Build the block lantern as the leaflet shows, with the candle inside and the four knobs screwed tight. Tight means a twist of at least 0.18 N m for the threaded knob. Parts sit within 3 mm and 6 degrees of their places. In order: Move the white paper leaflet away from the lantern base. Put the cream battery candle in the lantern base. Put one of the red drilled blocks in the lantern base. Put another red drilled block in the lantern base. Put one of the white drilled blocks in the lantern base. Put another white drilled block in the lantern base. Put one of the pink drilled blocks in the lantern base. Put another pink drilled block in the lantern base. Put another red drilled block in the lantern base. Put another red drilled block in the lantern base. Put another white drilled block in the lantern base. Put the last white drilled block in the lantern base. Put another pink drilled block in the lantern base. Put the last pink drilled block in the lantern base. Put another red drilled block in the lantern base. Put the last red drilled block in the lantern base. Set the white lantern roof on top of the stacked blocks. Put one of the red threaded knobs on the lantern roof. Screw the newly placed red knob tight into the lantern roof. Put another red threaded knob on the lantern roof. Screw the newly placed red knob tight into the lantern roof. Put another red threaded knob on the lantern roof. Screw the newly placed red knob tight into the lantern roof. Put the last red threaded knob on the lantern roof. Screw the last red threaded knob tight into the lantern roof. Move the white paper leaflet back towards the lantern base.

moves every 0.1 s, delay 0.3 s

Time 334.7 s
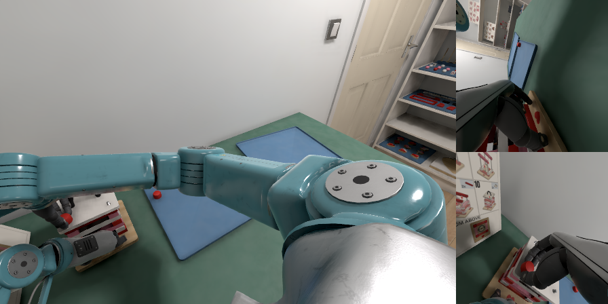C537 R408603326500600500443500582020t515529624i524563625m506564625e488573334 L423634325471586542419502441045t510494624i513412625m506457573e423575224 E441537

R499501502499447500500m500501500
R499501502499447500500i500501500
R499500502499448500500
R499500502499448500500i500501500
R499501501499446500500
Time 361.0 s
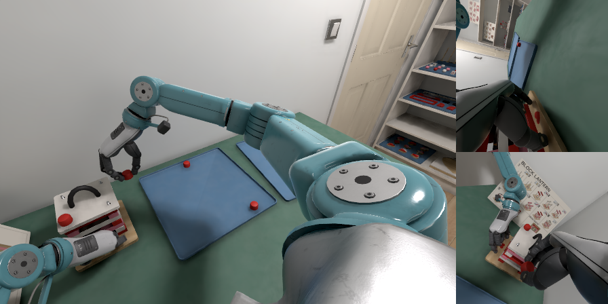C537 R434596355500600500415500447018t515530624i524562625m507564625e520560354 L423634324471586542419502441045t510495624i513412625m506457573e423575224 E441537

R489504481500467500500
R487507478500471499500
R488511479501481499500
R490512483501491500500t499508498
R495509491500497500500t499507498i499497499m500495498
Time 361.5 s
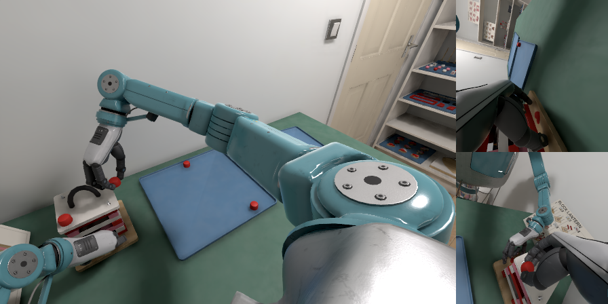C537 R430595346500600499464499407018t515530624i524562625m507564625e500558347 L423634324471586542419502441045t510495624i513412625m506457573e423575224 E441537

Rt499506499i499498500
Rt500506499
hold
hold
hold
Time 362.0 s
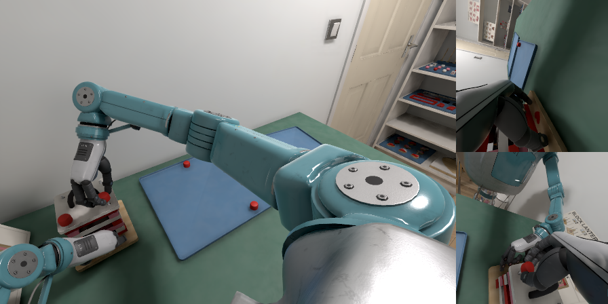C537 R426599339500600500482500402018t514529624i524562625m507564625e493559343 L423634324471586542419502441045t511495624i513412625m506457573e423575224 E441537

hold
R500505502
R501509503e502500501
R501511503
R500509502500501500500
R499506501500508500500
